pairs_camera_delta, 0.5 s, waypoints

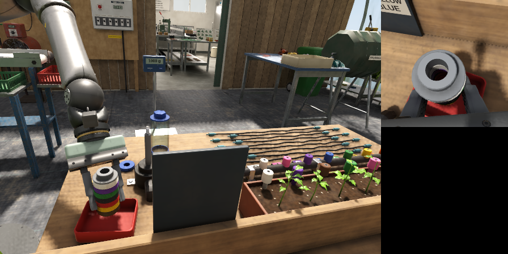R -166 145 443, 29 94 -18, -86 17 -48, 41. Camera 397, 6 -90 -42

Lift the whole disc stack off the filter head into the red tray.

position x=-1 y=+5 z=+2 rotation rx=+0.1 ry=+1.1 rz=+0.6 grip=-5
